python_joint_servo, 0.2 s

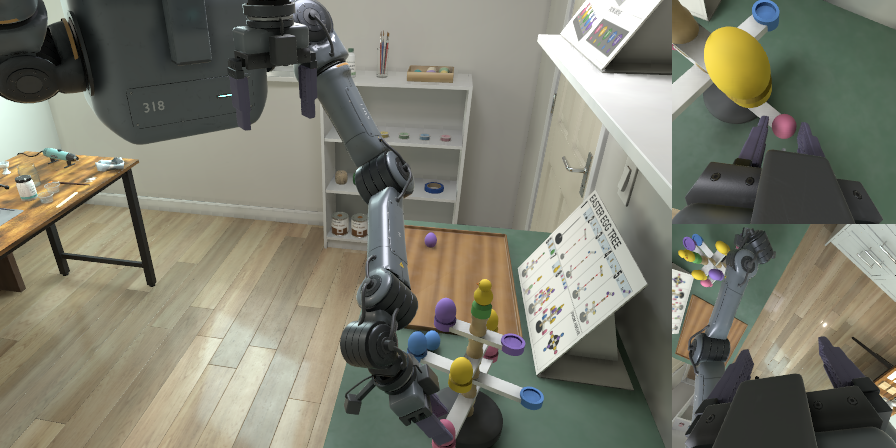R joints 149 3 -108 112 -50 49 -153, 316 55 601, 0 0 -100, 0 -100 0, 94. L joints 36 15 -58 63 -23 -82 125, 578 193 117, 32 48 -81, 83 -55 0, 43. Torso joints 767. Base. Camera 990 -249 816, -75 45 -48, 52 85 -1
right.servo_j([2.606, 0.060, -1.884, 1.955, -0.871, 0.856, -2.666])
right.gripper.move(0.094)
left.servo_j([0.637, 0.255, -1.008, 1.093, -0.396, -1.424, 2.179])
left.gripper.move(0.043)
torso.move(0.767)
base.move(0.000, 0.000, 0.000)

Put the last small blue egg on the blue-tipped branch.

left.servo_j([0.607, 0.279, -1.061, 1.190, -0.372, -1.496, 2.215])
left.gripper.move(0.050)
